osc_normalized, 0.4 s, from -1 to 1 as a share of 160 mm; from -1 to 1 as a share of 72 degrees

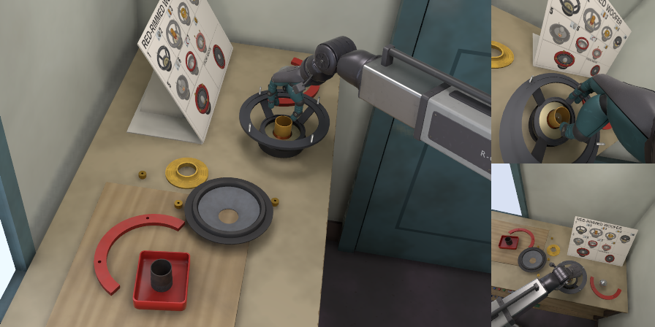R 680 -323 111, -2 1 -100, 90 -43 -2, 50, tips 15 15 122, 24 80 123, 6 80 123, -9 32 78, -18 32 70. Base. Camera 383 818 1059, 23 -68 -70, -92 -37 7

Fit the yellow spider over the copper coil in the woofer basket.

[0.325, 0.313, 0.184, -0.002, -0.001, 0.066, -0.25, 0.000, -0.026, 0.000, 0.000, 0.020, 0.000, 0.000, 0.025, 0.000, 0.000, 0.000, 0.000, 0.000, 0.000, 0.000, 0.000, 0.000, 0.000]
